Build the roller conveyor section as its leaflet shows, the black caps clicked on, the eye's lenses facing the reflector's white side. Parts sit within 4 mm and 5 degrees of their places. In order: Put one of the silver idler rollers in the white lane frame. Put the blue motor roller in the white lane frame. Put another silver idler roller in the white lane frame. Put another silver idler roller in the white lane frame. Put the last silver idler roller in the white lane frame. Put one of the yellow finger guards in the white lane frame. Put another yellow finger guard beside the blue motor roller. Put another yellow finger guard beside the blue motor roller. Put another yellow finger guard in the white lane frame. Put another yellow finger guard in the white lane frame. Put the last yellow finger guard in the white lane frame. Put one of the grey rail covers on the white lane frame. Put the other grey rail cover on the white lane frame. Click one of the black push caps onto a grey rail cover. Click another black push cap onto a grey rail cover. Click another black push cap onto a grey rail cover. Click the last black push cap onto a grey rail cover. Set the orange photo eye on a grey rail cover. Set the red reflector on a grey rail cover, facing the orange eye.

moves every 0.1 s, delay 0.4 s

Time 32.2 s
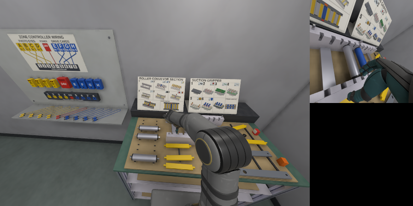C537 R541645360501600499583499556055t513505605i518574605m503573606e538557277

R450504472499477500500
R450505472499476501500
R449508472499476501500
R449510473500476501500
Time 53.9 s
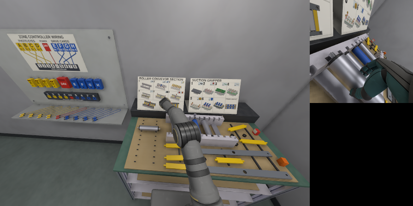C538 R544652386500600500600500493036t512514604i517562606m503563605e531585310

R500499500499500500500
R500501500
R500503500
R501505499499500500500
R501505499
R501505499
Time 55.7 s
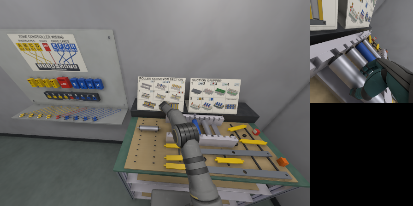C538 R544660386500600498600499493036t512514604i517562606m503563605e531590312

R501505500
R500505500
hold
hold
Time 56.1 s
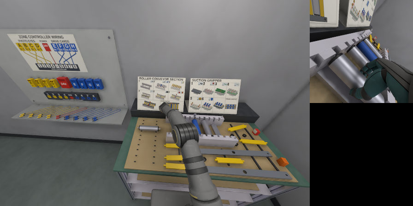C538 R544663386500600498600500493036t512513604i517562606m503563605e531590312

hold
R501500499t501514498i500491498m500495499
Rt500501500i500499500m500499500
Rt500499500i500501500m500501500
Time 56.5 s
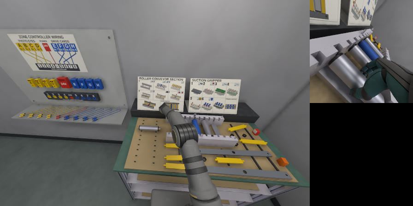C538 R544664386500600498600500493036t512513604i517562606m503563605e531591313

Rt500499500i500502500m500502500
Rt500499500i500502500m500502500
Rt500498500i500503500m500503500
Rt500497500i500504500m500504500
Rt500498500
Rt500500499
Rt500501500
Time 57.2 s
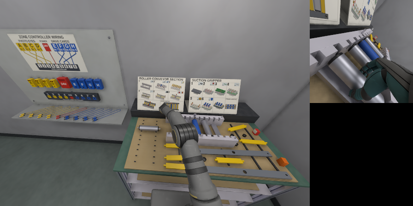C538 R544664386500600498600500493041t513511605i518565606m503565606e531591313

R500495500t500498500i500503500m500503500
R500486500
R498476500500498500500t500498500
R495470500500495500500
R488472501500490500500t500497500i500503500m500503500
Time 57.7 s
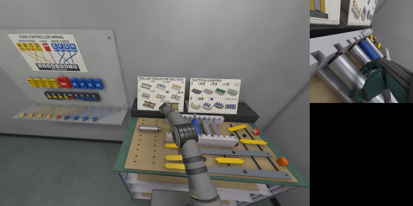C538 R544664386500600498600500493046t513510604i518568606m503569606e531591313

R481479501500484500500
R476488501500480500500t500498500
R473493501500478500500
R473496501500477501500
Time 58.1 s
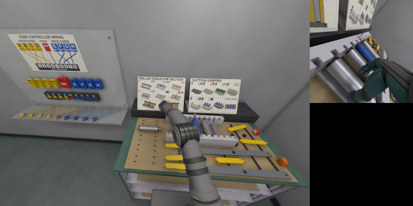C538 R542657386500600499600500497051t512507604i518571606m503571606e531588311

R472498501500477501500
R473500501500477501500
R473501501500477500500
R472502501500477500500
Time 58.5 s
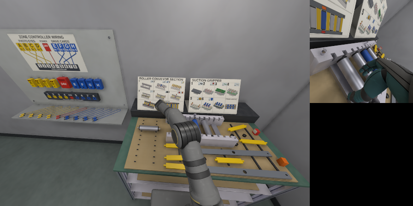C538 R533652386501600499597500523056t512505604i518573606m503574606e529581306

R472502501501477500500
R473502501501477501500
R473503501500477501500
R473504501500477501500
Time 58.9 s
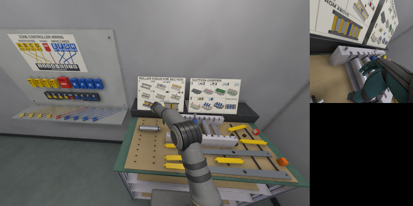C538 R523653387501600499587500549056t512505604i518573606m503574606e527578303

R473504501500478500500
R473504501500478500500
R473505501500477500500
R473506501500477501500
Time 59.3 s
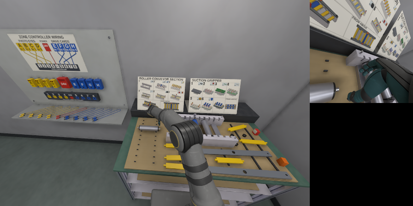C537 R513654387501600499570500571056t512505604i518573606m503574606e526576301

R473506501500477501500
R473507501500478501500
R474507502500478501500e504503504
R476508501500479501500e504504505
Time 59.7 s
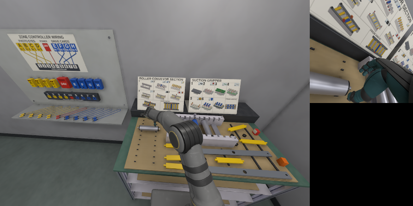C538 R505655387501600499552500586056t512505604i518573606m503574606e526575300

R478507501500481501500e504504505
R482508501500484500500e502505505
R486508501500488500500
R491508501500492500500
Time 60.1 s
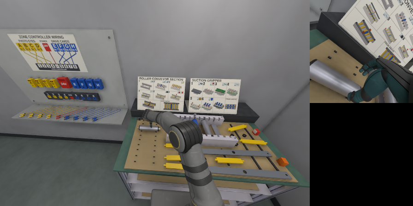C537 R495658388501600499527500596056t512505604i518573606m503574606e526576301

hold
R499502500500498501500
hold
hold
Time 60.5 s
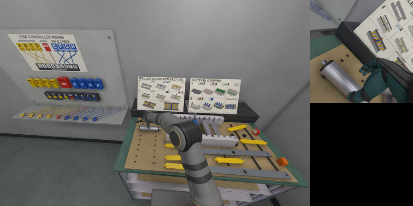C538 R489661388501600499509501600056t512505604i518573606m503574606e527577303

hold
R501507500
R501514500
R500521500
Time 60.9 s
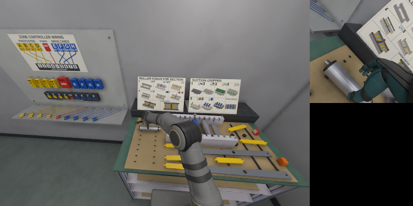C538 R488662388500600499506501600056t512505604i518573606m503574606e527578303

R500522500t500503500i500499500m500497500
R501521500501500500500m500499500
R501517500t501511500i500494500m500496500
Rt500501500i500498500m500498500
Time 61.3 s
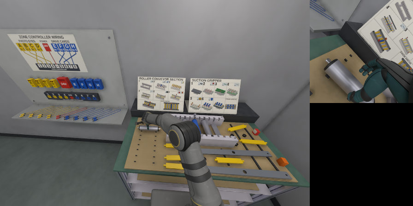C537 R488665388500600499506501600056t512505604i518573606m503574606e526579304

Rt500509499i500496499m500496499
R501500500t500496500i500501500m500500499
Rt500501500i500498500m500497500
Rt500499500i500495500m500495500
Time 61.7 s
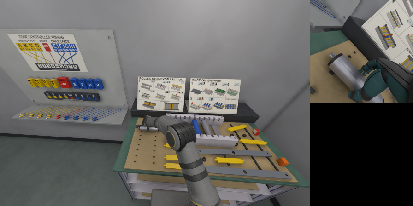C538 R488672388500600500506500600046t513512605i518570606m503571606e524582306

Rt500499500i500495500m500495500
Rt500499500i500495500m500495500
Rt500501500i500499500m501500500
Rt500508499i500496499m500498499
Rt501517498i500491498m500496499
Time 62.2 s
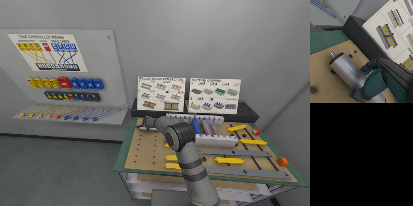C538 R488672388500600500506500600044t513511604i518568606m503568605e524582306

Rt502524495i500485497m500492498
Rt502523495i499485497
Rt502524494i499483496m500490498
R501499500
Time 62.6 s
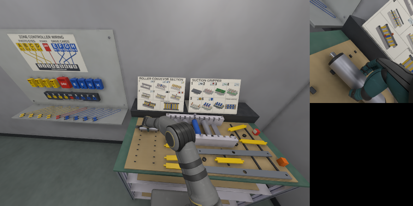C538 R488672388500600500506500600039t513513604i518565605m504565605e524582306

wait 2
R502491500
R503482500
R509470500500503500500
R517464498500506500500
R531460498500510500500
R544461497500514500500
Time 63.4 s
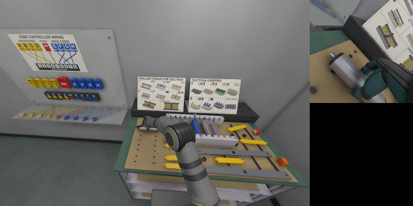C538 R488672388500600500506500600036t513515604i517564605m503564605e524582305

R555465497500518500500
R561470496500520500500
R565476496500521500500
R565479496499522500500
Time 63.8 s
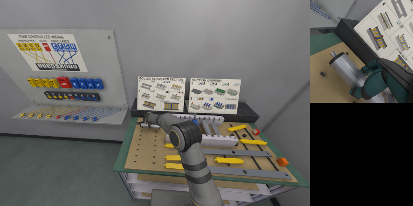C538 R493662387500600500512500599036t513515605i517563605m503564605e527576302

R567483496499522500500
R567485496500522500500e517493493
R567487496500522500500t501525494
R567489496500523500500
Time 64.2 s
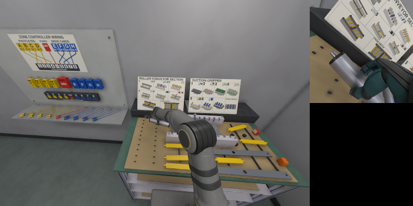C538 R515650386500600500537500593036t513515605i517563605m503564605e535568295

R567490496500523500500
R568492496500523500500
R568493496500522499500
R568494496500522499500
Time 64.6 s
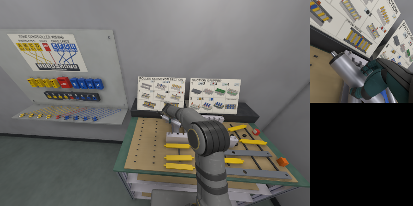C538 R535646385500600500557500582036t513515605i517563605m503564605e539566293

R568495496500522499500
R568496495500523500500
R568498495500523500500
R568499495500523500500
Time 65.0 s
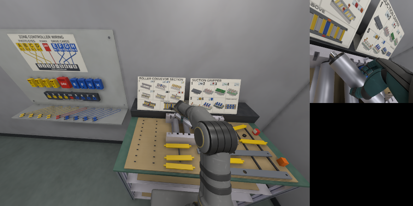C538 R561643384500600500579500561036t513515605i517563605m503564605e544566294

R568501496500522500500
R568503496500522500500t500525493
R566506496500522499500
R563508496500521499500
